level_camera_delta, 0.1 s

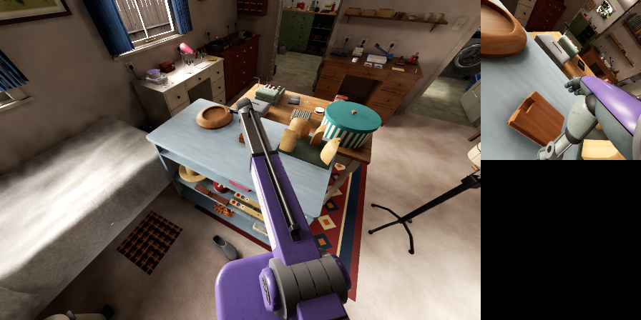R 60 638 838, 8 100 -1, 36 -2 93, 93, tips 15 -23 116, 21 116 112, 4 117 116, -12 117 112, -29 113 90. Base. Head -12 49. Camera 754, 0 75 66, 100 0 0

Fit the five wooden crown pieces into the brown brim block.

R489501504493500481500t500500500i500501500m500500500l500501499 B500500500
